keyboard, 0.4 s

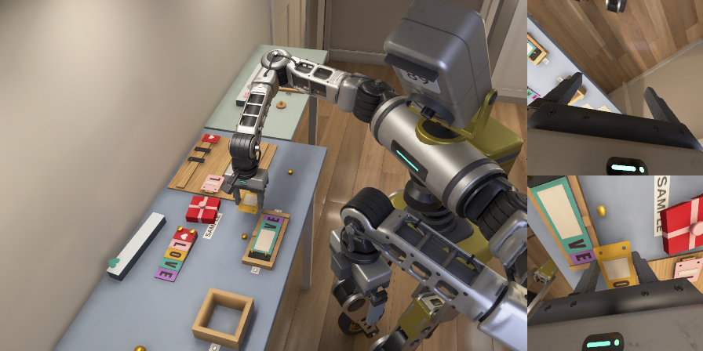R -86 885 831, 0 100 1, -96 0 29, 57. L 128 684 416, 0 100 0, 40 0 -92, 110. Base. Camera 952, -3 68 73, 100 5 0

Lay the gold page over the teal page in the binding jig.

R> d22 s87 x4
